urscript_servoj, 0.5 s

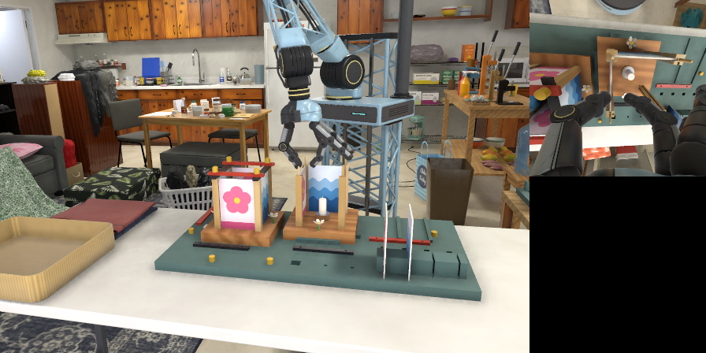R joints 13 43 46 107 -34 45 -69, 644 248 233, -4 8 -100, -47 88 9, 21, tips 0 -23 176, 30 124 157, 0 21 178, -30 125 157. Torso joints 607. Base. Camera 1642 988 542, -71 -64 -27, -66 75 -3
servoj([0.2289, 0.7428, 0.7954, 1.8736, -0.5969, 0.7937, -1.1974])
rq_move(220)
set_thumb([0.000, -0.023, 0.176])
set_index([0.030, 0.124, 0.157])
set_middle([0.000, 0.021, 0.178])
set_ring([-0.030, 0.125, 0.157])
set_torso([0.607])
set_base([0.000, 0.000, 0.0000])

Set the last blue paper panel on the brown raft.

servoj([0.0785, 0.7819, 0.7990, 1.7152, -0.5637, 0.8926, -1.1349])
rq_move(219)
set_thumb([0.000, -0.024, 0.175])
set_base([0.000, 0.000, -0.0001])
